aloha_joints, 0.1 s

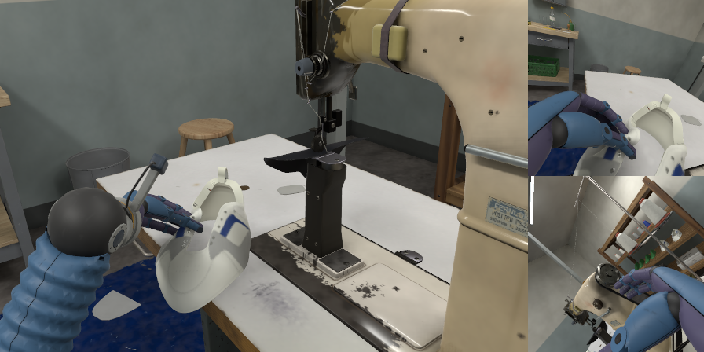R joints 34 34 -14 140 62 -42 94, 541 -55 1072, -6 99 12, 100 6 6, 116, tips 15 -27 139, 23 111 142, 6 111 142, -11 111 137. L joints 6 17 32 137 -5 -84 89, 542 616 806, 82 6 -57, 7 -100 0, 17, tips 15 -27 145, 22 -58 141, 6 -60 141, -10 -61 139. Torso joints 225. Camera 271 -14 1176, 51 76 -40, 82 -57 -4
[0.111, 0.301, 0.563, 2.396, -0.080, -1.469, 1.546, 0.15, 0.015, -0.027, 0.145, 0.022, -0.058, 0.141, 0.006, -0.060, 0.141, -0.010, -0.061, 0.139, 0.592, 0.589, -0.250, 2.445, 1.074, -0.727, 1.638, 1.00, 0.015, -0.027, 0.139, 0.023, 0.111, 0.142, 0.006, 0.111, 0.142, -0.011, 0.111, 0.137, 0.225]

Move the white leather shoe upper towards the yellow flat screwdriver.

[0.111, 0.300, 0.563, 2.395, -0.080, -1.470, 1.547, 0.00, 0.018, -0.062, 0.139, 0.020, -0.041, 0.135, 0.006, -0.049, 0.138, -0.010, -0.054, 0.136, 0.592, 0.589, -0.250, 2.445, 1.074, -0.727, 1.639, 1.00, 0.015, -0.027, 0.139, 0.023, 0.111, 0.142, 0.006, 0.111, 0.142, -0.011, 0.111, 0.137, 0.225]
